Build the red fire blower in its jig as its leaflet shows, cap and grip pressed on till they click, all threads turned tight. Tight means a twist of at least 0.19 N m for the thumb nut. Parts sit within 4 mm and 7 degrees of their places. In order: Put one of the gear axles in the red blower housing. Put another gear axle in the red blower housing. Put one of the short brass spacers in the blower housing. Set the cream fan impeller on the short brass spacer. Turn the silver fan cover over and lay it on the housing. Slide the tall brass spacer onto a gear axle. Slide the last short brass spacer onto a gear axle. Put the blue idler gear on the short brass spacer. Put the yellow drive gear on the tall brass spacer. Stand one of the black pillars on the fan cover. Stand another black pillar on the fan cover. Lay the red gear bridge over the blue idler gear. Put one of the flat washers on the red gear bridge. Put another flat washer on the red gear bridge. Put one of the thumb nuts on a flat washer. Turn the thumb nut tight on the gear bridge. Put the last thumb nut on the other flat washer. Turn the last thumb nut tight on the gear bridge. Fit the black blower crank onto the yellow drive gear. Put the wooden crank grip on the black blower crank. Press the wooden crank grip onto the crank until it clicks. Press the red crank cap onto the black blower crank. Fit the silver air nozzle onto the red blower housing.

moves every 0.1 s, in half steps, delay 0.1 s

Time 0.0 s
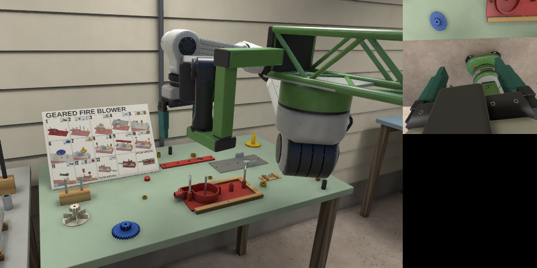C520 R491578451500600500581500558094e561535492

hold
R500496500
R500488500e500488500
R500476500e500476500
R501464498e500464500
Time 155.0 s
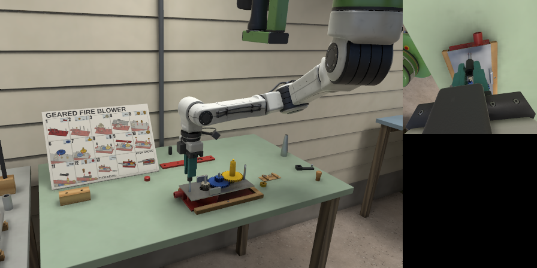C520 R497631494500600500455500589017e581563509

hold
hold
R500514500
R500528500
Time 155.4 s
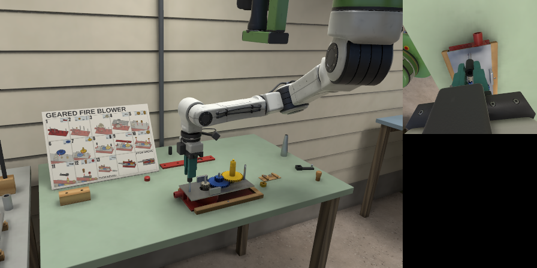C520 R497632494500600500455500589017e581563509

R501536498
R501536498
R500530500
R500520500
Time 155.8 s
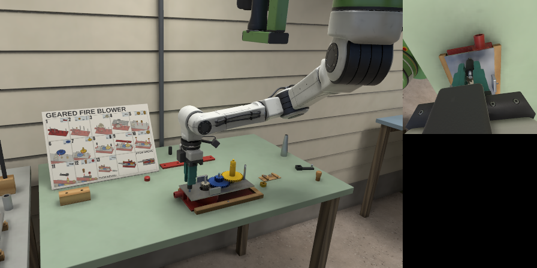C520 R497640494500600500455500589017e580567507

R500512500
R500508500
R500504500
hold
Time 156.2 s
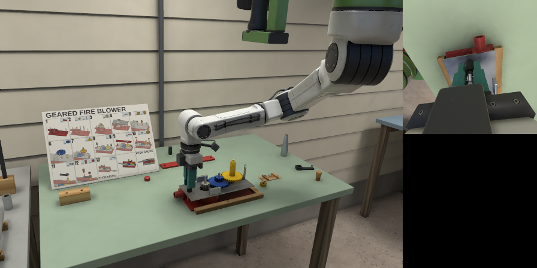C520 R497642494500600500455500589017e580568506

hold
R501500498500500500510
R501500498500500500508
hold
hold
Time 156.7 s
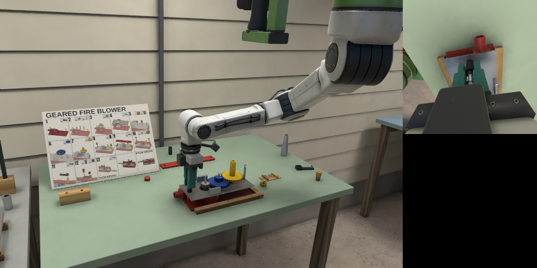C520 R497642494500600500455500589024e581568506

hold
hold
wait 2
R500482500
R500464500e500478513
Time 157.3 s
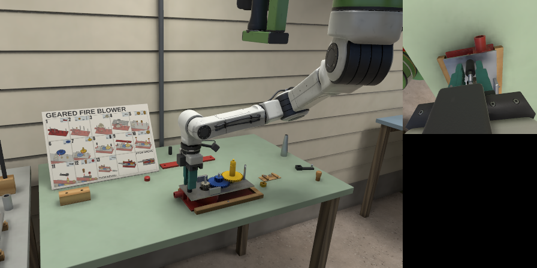C520 R497641494500600500455500589025e581568507

R502444501
R506434505500500500511
R532438527
R561450552
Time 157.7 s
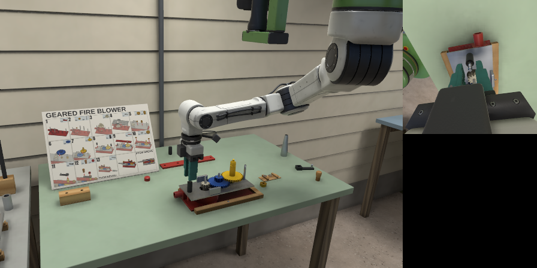C520 R498630495500600500455500589025e584561510

R581464569
R585474573e588468509
R588478572e588466504
R588478572e584468499
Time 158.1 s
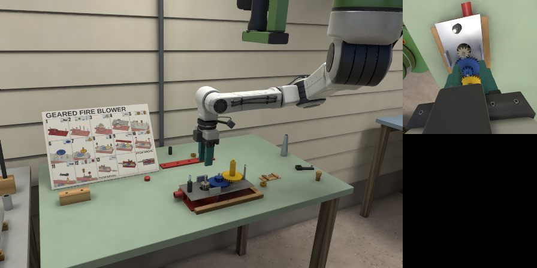C520 R517622511500600500455500589036e603555512

R587478571e580470493
R585480573
R587480574
R587486574
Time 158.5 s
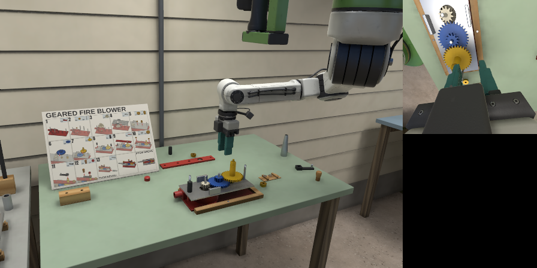C520 R533618524500600500455500589036e619549510

R585506570
R577526564e543494483
R551542542
R524546521
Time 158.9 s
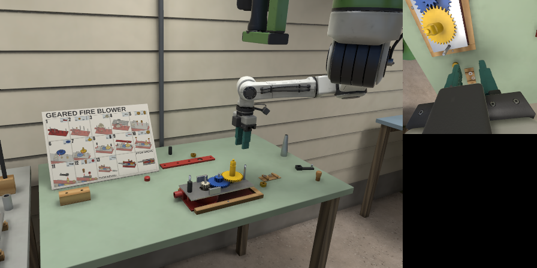C520 R550622539500600500455500589036e628548506

R506532505
hold
hold
hold
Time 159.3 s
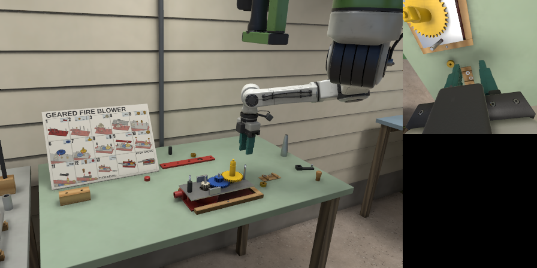C520 R551626540500600500455500589036e628550506

B501501500
B504502500
B508505500
B512507500
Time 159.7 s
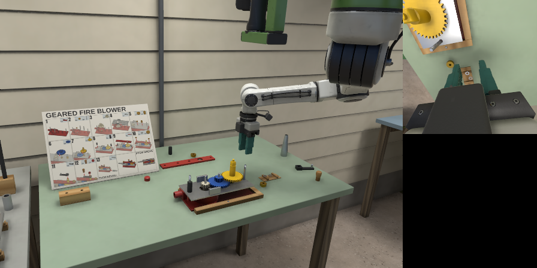C520 R550626541500600500455500589036e627550507

B516510500
B521512500
B524514499
B527516499
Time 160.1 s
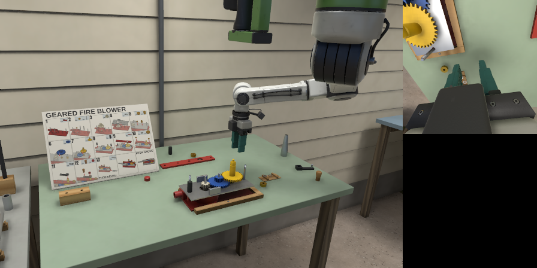C520 R540626547500600500455500589036e618550512

B530518499
B533520500
B536521500
B537522499
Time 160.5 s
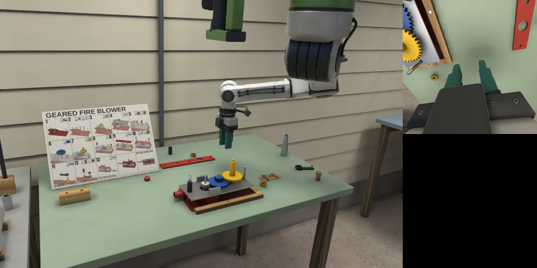C520 R527626555500600500455500589036e605550521

B538523499
B539524499
B540524500
B539523500
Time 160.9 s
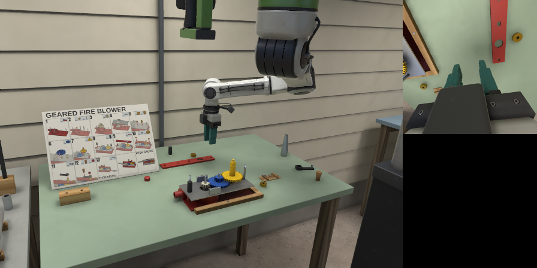C520 R511626566500600500455500590036e588550532

B538523499
B538522499
B537521499
B534520500
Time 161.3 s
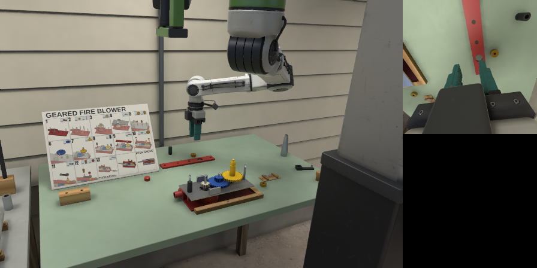C520 R495626577500600500456500590036e572550543

B531519500
B529518499
B526516499
B522513500
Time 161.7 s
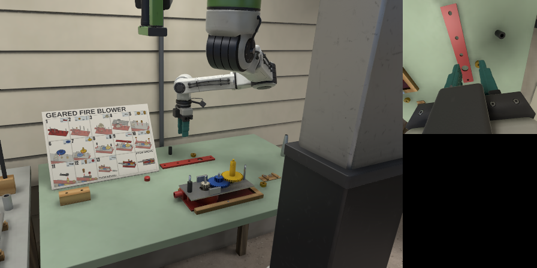C520 R482626586500600500456500590036e560550551

B518511500
B515509500
B511506500
B506503500
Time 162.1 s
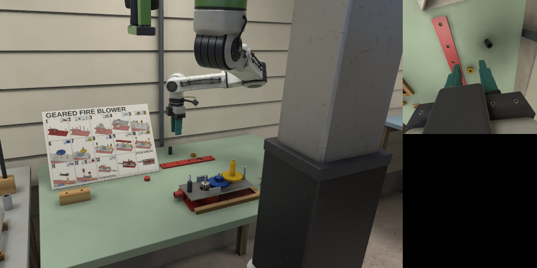C520 R476626590500600500456500590036e553550555

hold
hold
hold
R493518512
R485538526
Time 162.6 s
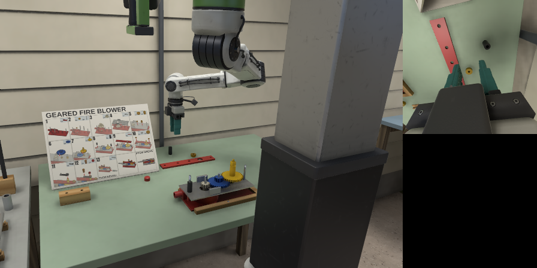C520 R476627591500600500456500590036e552551555

R475560539
R472570547500498500500
R477566537
R486550522
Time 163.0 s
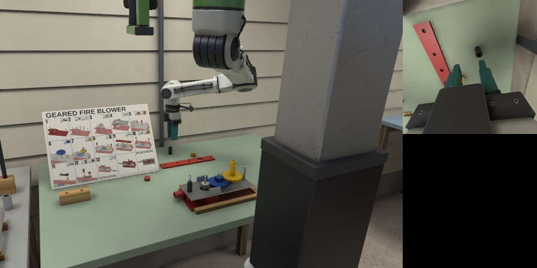C520 R471639598500600499455501589036e541558557

R494528511
hold
hold
hold
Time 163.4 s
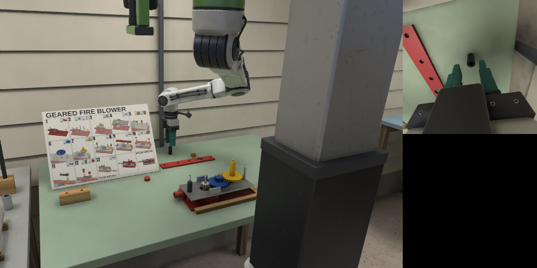C520 R470645601500600499455501589036e539560557

R499512502
R498526503
R498532503e488510499
R500530500e491508498
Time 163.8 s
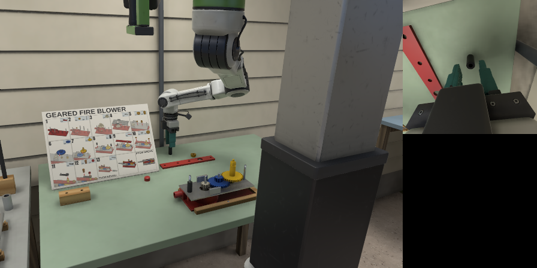C520 R470648601500600500455500589036e537561557

R500522500
R500516500
hold
hold
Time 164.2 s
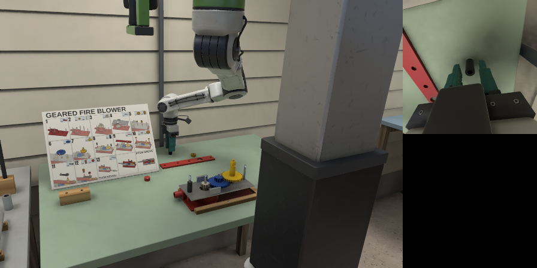C520 R470653601500600500455500589036e536563556

hold
R500498500502500501472
hold
R501500498500500500500
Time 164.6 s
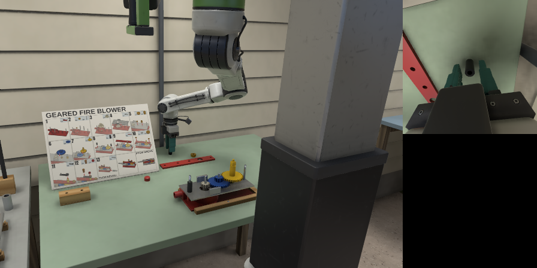C520 R470652601500600500455500589036e537563556

hold
hold
hold
hold
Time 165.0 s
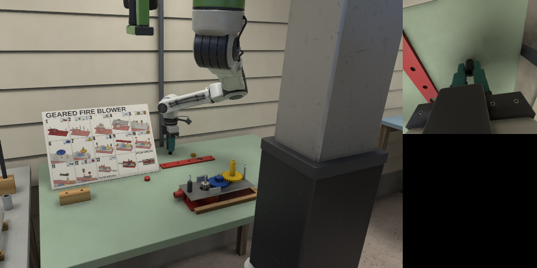C520 R470653601500600500455500589017e537563556

hold
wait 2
R501482498
R506466495
R536456479
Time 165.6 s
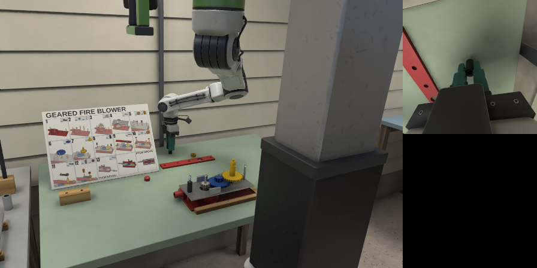C520 R470649601500600500455500589017e538561557

R566456462
R585458451e598476467
R587464448e595474461
R588468447e591474456
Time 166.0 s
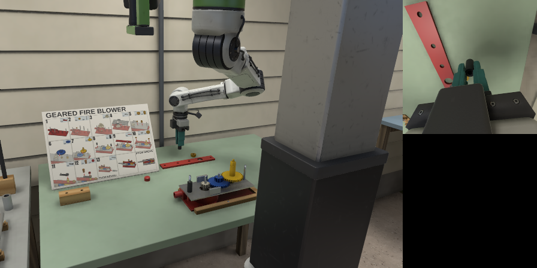C520 R486641592500600501455499589017e557557550

R590470448
R590470448
R589468449
R589470449
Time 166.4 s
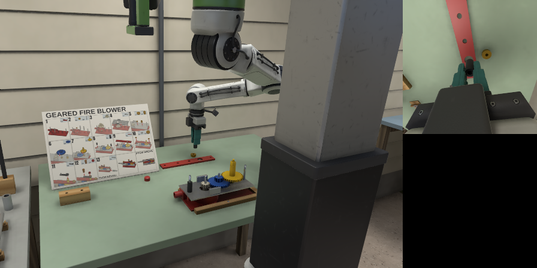C520 R505634581500600501455499589017e576551538

R589470449
R587470448
R584468449
R571474459
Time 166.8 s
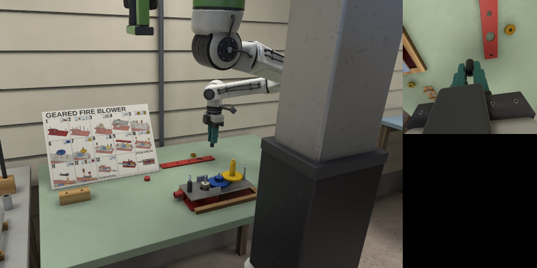C520 R523628570499600500455499589017e591544523

R552482472
R527492485
hold
hold
